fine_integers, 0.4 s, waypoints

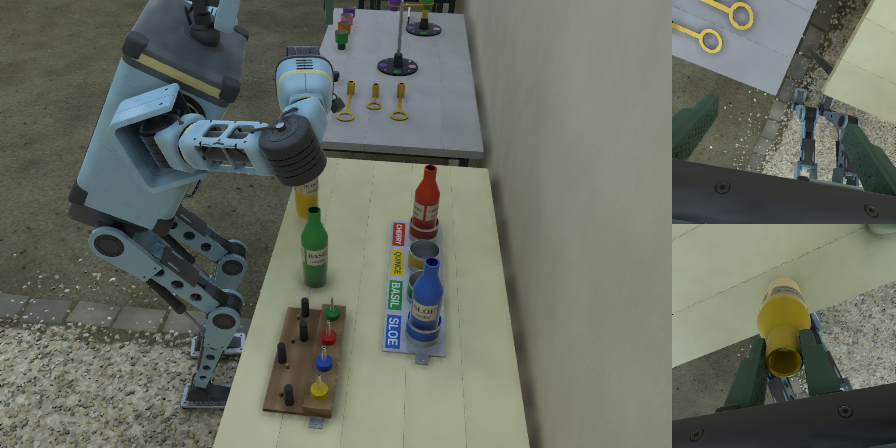R 346 -144 227, 0 0 -100, -34 -94 1, 28. L 421 327 379, 0 0 -100, 0 -100 0, 110. Base. Camera 347 -1322 945, 5 78 -63, 100 -6 1
34582,-14365,22673,30901,-5382,-55,2823,42123,32747,37927,31402,5,31,11000,0,0,0

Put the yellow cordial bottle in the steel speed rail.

46874,-22253,26010,30905,-5392,-34,2236,42164,32681,37920,31407,4,22,11000,-4,-25,-1
